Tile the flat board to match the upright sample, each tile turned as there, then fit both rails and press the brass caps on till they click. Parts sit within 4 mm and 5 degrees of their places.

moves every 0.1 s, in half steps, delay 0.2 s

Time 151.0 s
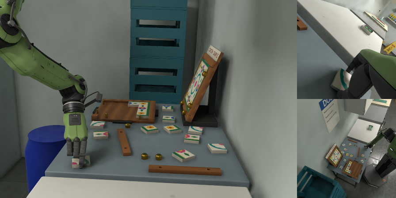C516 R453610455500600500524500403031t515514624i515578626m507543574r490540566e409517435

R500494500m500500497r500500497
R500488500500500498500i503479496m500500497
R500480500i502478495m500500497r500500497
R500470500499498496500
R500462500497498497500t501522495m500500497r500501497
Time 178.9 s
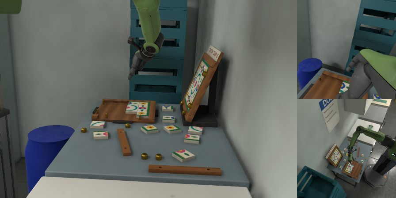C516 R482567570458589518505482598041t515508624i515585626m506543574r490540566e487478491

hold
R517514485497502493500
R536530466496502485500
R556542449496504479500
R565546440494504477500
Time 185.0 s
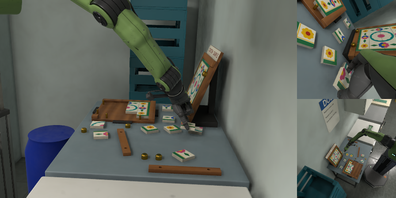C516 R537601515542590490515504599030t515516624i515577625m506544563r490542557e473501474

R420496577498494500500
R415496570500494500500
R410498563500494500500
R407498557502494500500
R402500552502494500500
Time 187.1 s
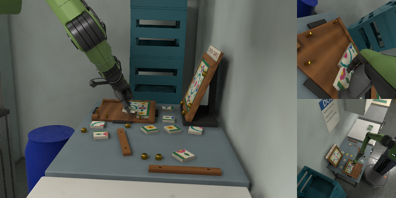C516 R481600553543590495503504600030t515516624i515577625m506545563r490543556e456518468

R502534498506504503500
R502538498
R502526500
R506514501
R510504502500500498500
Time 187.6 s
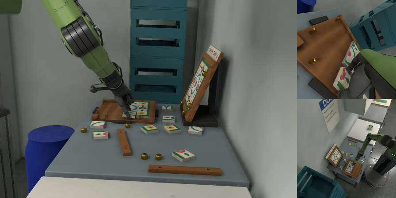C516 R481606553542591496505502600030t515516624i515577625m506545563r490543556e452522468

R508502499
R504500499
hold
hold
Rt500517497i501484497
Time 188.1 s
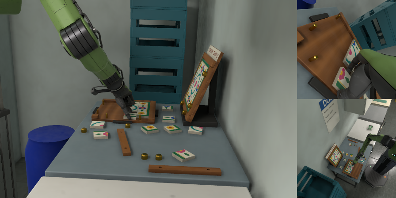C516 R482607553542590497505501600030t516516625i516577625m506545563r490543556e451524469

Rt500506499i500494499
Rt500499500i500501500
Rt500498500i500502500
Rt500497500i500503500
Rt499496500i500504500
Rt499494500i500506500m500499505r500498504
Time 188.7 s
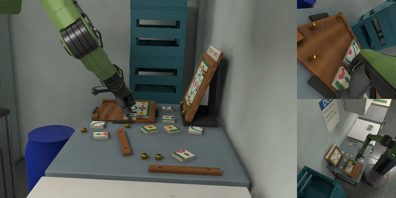C516 R483607553542590497505502600034t516513625i515579625m506545563r490543556e451524469

Rt499496500m500498507r500497506
Rm500498507r500497507
Rm500500506r500499506
R500500500502500502500m500500505
R498494498511498508500r500501503
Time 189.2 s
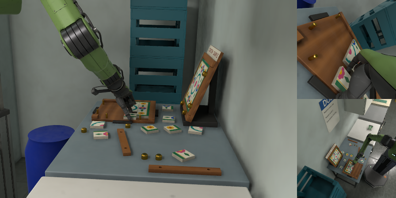C516 R483607553542590497505502600041t515508624i515585625m506543570r490539562e451524469

R497490493519498518500
R495486493526496525500
R494488497526496525500
R495492507
R497498518506500501500
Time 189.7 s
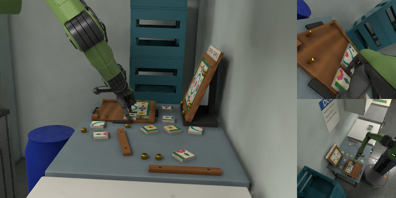C516 R482605552530595510503488599041t515508624i515585625m506543574r490540566e455518467

R498500526501502494500
R497500528499502492500
R498500526499502492500
R500500522
R502500514501500496500
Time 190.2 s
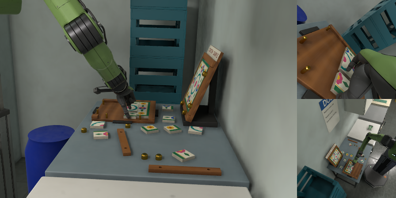C516 R481605557531594515504483599042t515508624i515585625m506543574r490540566e454520468

R501500508
R499502504498500498500
R500500500t500501500
R501494492499500504500t500502500
R500490486501498506500
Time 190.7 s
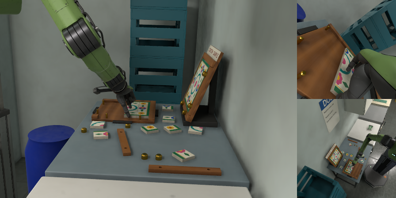C516 R481605560534593514504484599042t515507624i515585625m506543574r490540566e452523470

R500484486501498508500t500501500
R501478492501498508500
R500478498
R500484502
R500492502500500502500
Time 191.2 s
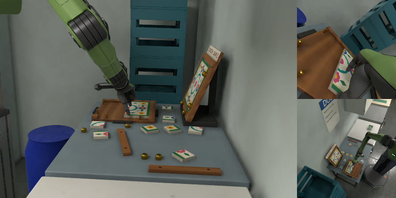C516 R481601558528595515504483599041t515509624i515585625m506543574r490540566e457517468

hold
R500498500
hold
B500500499
B500500490
B500500473
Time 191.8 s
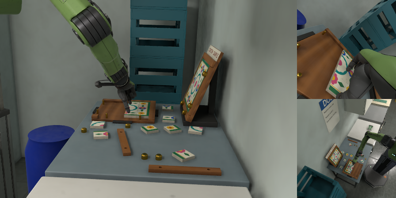C516 R481600558527595515504483599041t515509624i515585625m506543574r490540566e460515468

B500500454
R501500496 B500500441
B500500436
B500500439
B500500450
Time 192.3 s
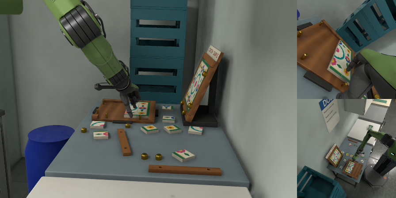C516 R487600541529595511517484597041t515509624i515585625m506543574r490540566e455515457

B500500468
R498500504
hold
hold
hold
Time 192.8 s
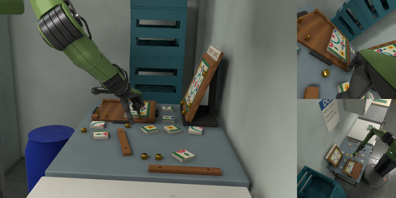C516 R489600525530595508529483594041t515509624i515585625m506543574r490540566e445515444

hold
hold
R481500492496490498500
R463500485492482497500
R446500474490472495500
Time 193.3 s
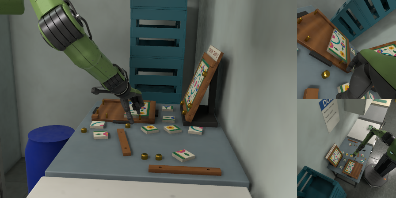C516 R489600526530595508528483595041t515509624i515585625m506543574r490540566e446515444

R437502469487468493500
R431502462487466493500
R428502460485466493500
R428500458485464493500
R430498458487466493500
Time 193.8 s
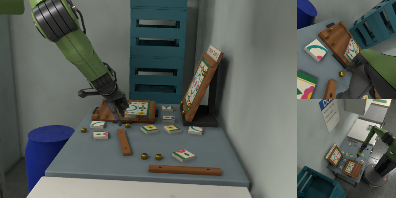C516 R474600518534594506502493600041t515509624i515585625m506543574r490540566e444509439

R436498459490468495500
R447496464492474495500
R468496479494484497500
hold
hold
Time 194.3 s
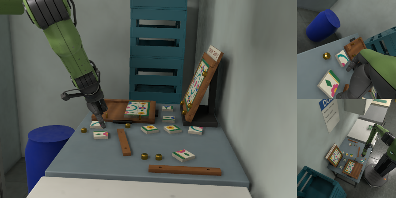C516 R459600509538592507475503597041t515509624i515585625m506543574r490540566e441501433

hold
hold
R499518494504504496500
R497536490509506491500
R495544490509508489500
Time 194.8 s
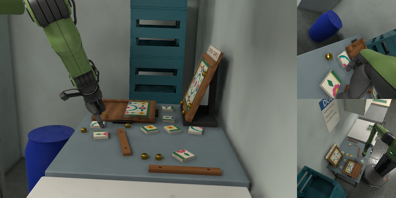C516 R459600508538592506474504597041t515509624i515585625m506543574r490540566e441500433

R496540496507508489500
R498532500503506492500
R500524502501504494500
hold
R500504500
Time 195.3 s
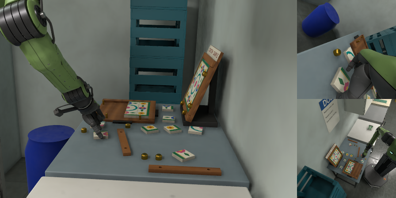C516 R458609507546588509480500598041t515509624i515585625m506543574r490540566e426512433

hold
hold
Rt500504500i500495500
hold
Rt500504500i500495500
Rt500503500i500495500
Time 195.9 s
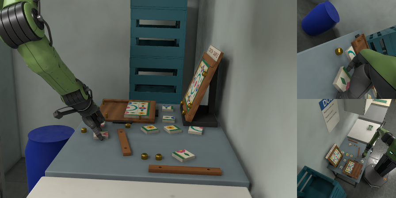C516 R458611507547588509481500598038t515510624i515583625m506543574r490540566e424513433

Rt500503500i500495500
Rt500503500i499495500
Rt500501500i500499500
Rt501509499i501492499m500500499r500500499
Rt501517498i502484497m500500497r500500497
Rt501522496i502479495
R500498500500500502500m500500497r500500497
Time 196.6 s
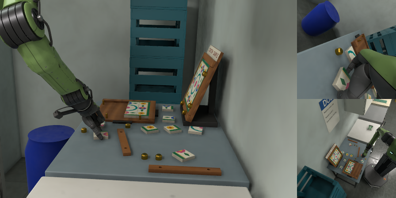C516 R458611507547588509481500598031t515514624i515577625m506543573r490540566e424513433

R498492500t501523495i502478495m500500497r500500497
R500484500498498504500t501523496m500500497
R500474502499496506500m500500497r500500497
R502464502495494508500
R502458500493492511500m500500497r500501497
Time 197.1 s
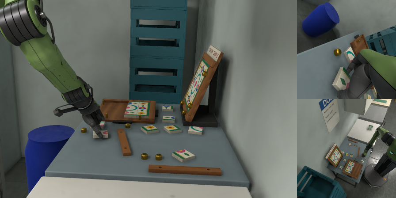C516 R458608507545589509480500598030t515515624i515576625m506543568r490540561e426512433

R507466513495496508500
R515480533500506500500m500500497r500501498
R523492556503518492500
R529494578505526488500m500501498r500501498
R534494591507530487500
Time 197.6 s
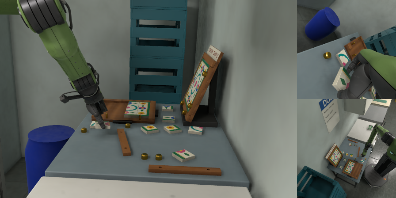C516 R460601511540591506480502598030t515515624i515576625m506544564r490542557e438504433

R538496599505528488500
R541498601503526490500
R539498603503524494500
R539498603504522498500
R539498603502520500500
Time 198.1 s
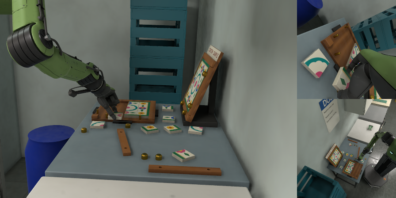C516 R470600534550587499504499600030t515515624i515576625m506544563r490542556e425526444

R541498601500516502500
R540498599498514504500
R538498593498512504500
R533498584499510506500
R521498558
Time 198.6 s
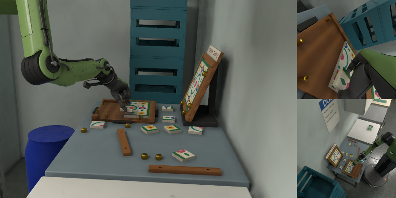C516 R480600559548587491520499598030t515515624i515576625m506544563r490542556e421546472

R508498527500502502500
hold
R500500498
hold
hold
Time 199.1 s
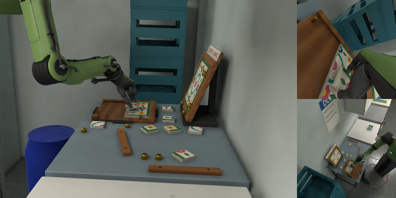C516 R484600569545588489523500597030t515515624i515576625m506544563r490542556e423550487

hold
B500500501
B500500511
B500500529
R498498502 B500500547
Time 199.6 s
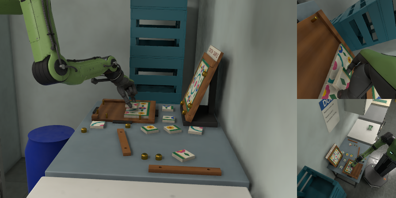C516 R484600569546588489523500597030t515515624i515576625m506544563r490542556e423550487

B500500557
R498500504 B500500557
B500500547
B500500529
R500498498
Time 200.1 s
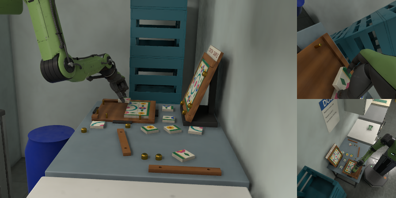C516 R472600590547588497506500600030t515515624i515576625m506544563r490542556e426550497

R502498496
hold
hold
hold
R500518498500502502500
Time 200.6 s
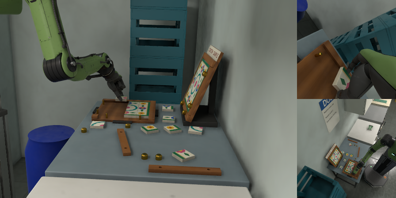C516 R470600593547588499503500600030t515515624i515576625m506544563r490542556e427550500

R500536496500504504500
R500540498
R500528500500500502500
R506514501
R514504500500500498500
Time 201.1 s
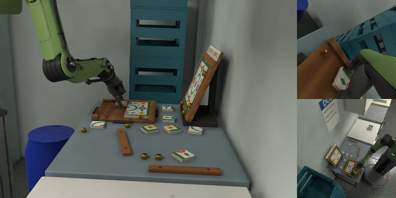C516 R470606592545589498505500600030t515515624i515576625m506544563r490542556e426550501

hold
hold
hold
R504500500
Rt500517497i501483497
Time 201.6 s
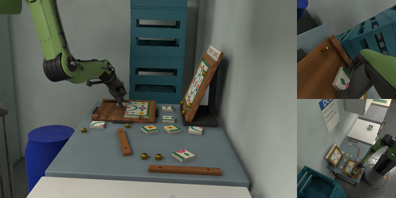C516 R471607592546589498505500600030t515515624i515576625m506544563r490542556e427550501

Rt500506499i500494499
Rt500499500i500501500
Rt500498500i500502500
Rt500497500i500503500
Rt500496500i500504500
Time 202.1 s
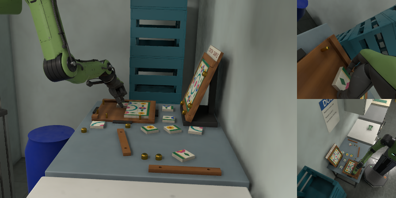C516 R471607592546589498505500600033t516513624i515578625m506544563r490542556e427550501

Rt500495500i500506500m500499505r500499505
Rm500500506
Rt500498500m500501507r500499505
Rm500500506r500499505
R498500500t500501500i500501500m500499505r500499505
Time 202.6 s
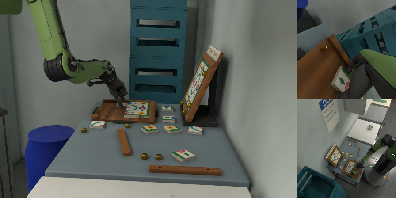C516 R472607592546589498505500600041t515508624i515584625m506544568r490541560e427550501

R494494497508500499500
R491490495518500500500r500500502
R489488495524500501500m500500501
R490490497524500501500
R493494507516498500500
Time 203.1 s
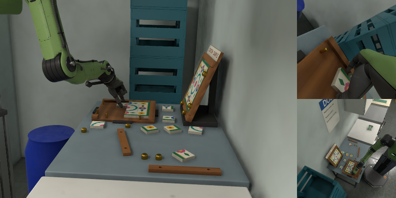C516 R470606592546589505505492600041t515509624i515585625m506543574r490540565e427549498

R498496518
R501500524502500500500
R501500526
R501500524
R500500520
